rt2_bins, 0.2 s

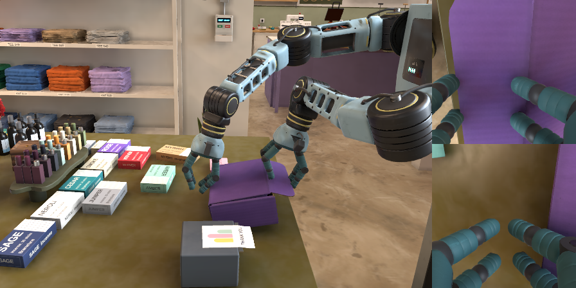R 614 -101 69, 28 9 -96, -95 16 -26, 6, tips 18 -11 131, 19 11 130, -19 16 133, -19 -11 131. L 418 -62 106, 30 -4 -95, 94 -14 31, 44, tips 19 14 127, 19 -46 131, -19 -47 131, -19 14 126. Base. Camera 679 800 512, -12 -93 -35, -99 12 2

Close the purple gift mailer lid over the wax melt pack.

0 128 128 128 128 128 128 171 128 128 128 128 128 128 128 127 128 128 128 128 127 128 122 131 141 129 188 128 128 128 128 126 128 128 127 128 128 129 129 128 128 128
